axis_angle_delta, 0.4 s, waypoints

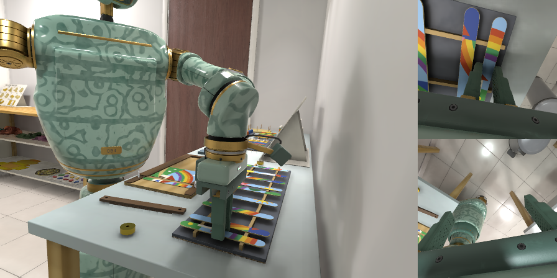R 529 -355 324, 0 0 -100, 0 -100 0, 110. L 626 107 28, 1 0 -100, 62 -79 0, 17. Base. Camera 946 -106 240, -86 48 -16, 48 87 5

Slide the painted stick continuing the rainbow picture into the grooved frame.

right position: 0.0 0.0 0.0; rotation: 0.72 -0.69 -0.09 0.1
left position: -0.7 -0.2 2.6; rotation: -0.47 0.64 -0.60 0.7; gripper: 1.2
base: 0.0 -0.1 0.0
